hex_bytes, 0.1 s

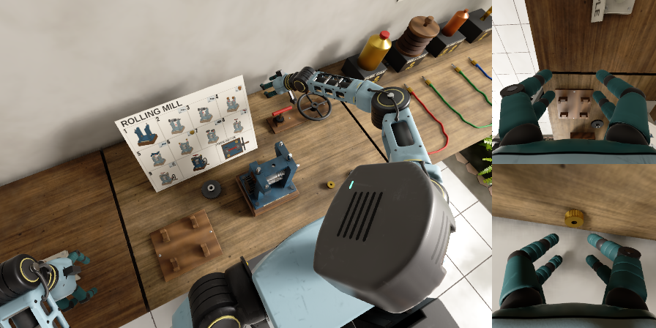R 128 856 742, -47 73 49, -72 0 -69, 39, tips 19 -29 130, 19 27 130, -19 27 130, -19 -27 130. L -386 714 -5, 0 100 0, -44 0 90, 61, tips 19 39 131, 19 -39 131, -19 -39 131, -19 39 131. Base. Camera 915, 3 91 40, 100 -4 0

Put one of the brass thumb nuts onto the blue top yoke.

8347FD836800800800B3A80080080080080080080080080080080080080080080080080080072B800800800800800800800800800800800800800800800
